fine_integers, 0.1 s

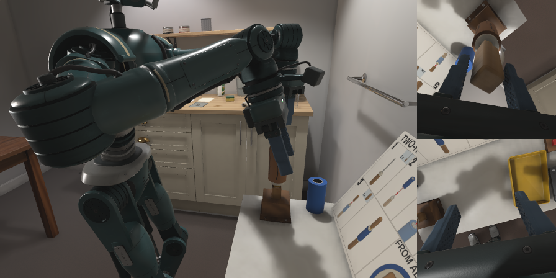R 455 -320 1092, 33 -7 -94, -22 -98 0, 72. L 484 -70 1101, -1 0 -100, -47 88 0, 44. Base. Camera 365 -767 1291, -11 94 -34, 99 10 -4
45472,-31978,109222,30448,-3332,5235,7200,48367,-6999,110062,7594,-30380,-7,4410,0,0,0

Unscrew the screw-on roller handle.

45481,-31987,109224,30447,-3332,5235,7200,48353,-7007,110060,-262,-31321,-28,4410,-8,20,0
